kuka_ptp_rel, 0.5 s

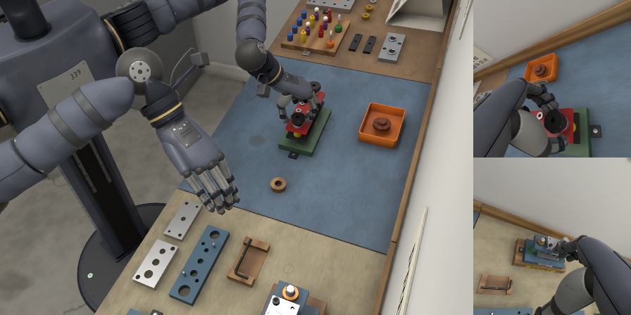R joints 103 10 -76 85 -115 97 -110, 573 37 312, 0 0 -100, 100 0 0, 96, tips 15 -12 123, 21 106 124, 4 106 125, -13 107 122, -28 104 102. L joints 114 82 -121 128 52 -87 99, 441 412 113, 1 -1 -100, -65 -76 0, 41, tips 15 -19 124, 24 -74 125, 6 -74 126, -10 -40 66, -21 -39 60. Torso joints 711. Camera 1002 -218 915, -54 40 -74, 68 73 -10

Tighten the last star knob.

R: PTP_REL {A1 -0.04, A2 -0.05, A3 -0.04, A4 0.10, A5 -0.06, A6 0.02, A7 0.13}
L: PTP_REL {A1 -9.56, A2 -17.82, A3 7.90, A4 -19.59, A5 26.55, A6 -22.85, A7 52.58}
L: GRIP(31.0)
L: SET_thumb({thumb_x 0.0, thumb_y -4.6, thumb_z 0.8})
L: SET_index({index_x 0.0, index_y 3.5, index_z 0.0})
L: SET_middle({middle_x 0.1, middle_y 5.2, middle_z 0.8})
SET_torso({t1 0.8})
